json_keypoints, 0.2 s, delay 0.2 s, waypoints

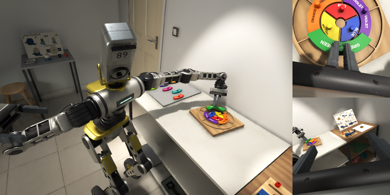R 162 -398 451, 73 68 -7, 68 -73 3, 110. L 381 633 86, 23 -46 -85, -89 -45 0, 11. Base. Camera 639 -448 786, -55 63 -55, 74 67 3
{"right": {"points": [74.3, -479.8, 459.7, 117.9, -350.9, 449.4, 206.4, -446.0, 453.1]}, "left": {"points": [353.1, 689.0, 188.3, 367.3, 626.3, 85.8, 394.9, 640.2, 85.8]}, "base": [0.0, 0.0, 0.000]}

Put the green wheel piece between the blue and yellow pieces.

{"right": {"points": [74.2, -479.9, 459.7, 117.6, -350.9, 449.4, 206.2, -446.0, 453.1]}, "left": {"points": [352.4, 690.0, 184.4, 372.0, 630.1, 81.8, 389.8, 639.2, 81.8]}, "base": [-0.1, -0.1, 0.000]}
